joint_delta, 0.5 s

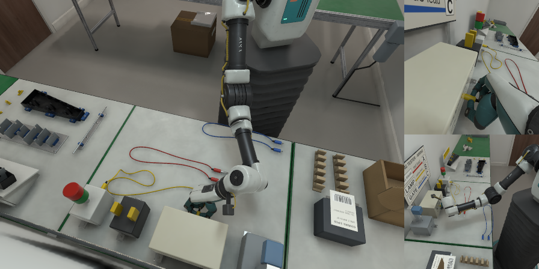R joints 34 7 52 -38 -84 130, 547 -437 839, 37 -23 -90, -52 -85 0, 1, tips 18 35 106, 18 57 108, 6 45 63, -10 43 56, -22 42 51. Torso joints 390. Base. Camera 723 -461 1587, -54 12 -83, 22 98 0

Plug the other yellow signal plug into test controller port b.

R500500500500499500511t499491500i499508500m500500506r500500504l501497503 B500500500
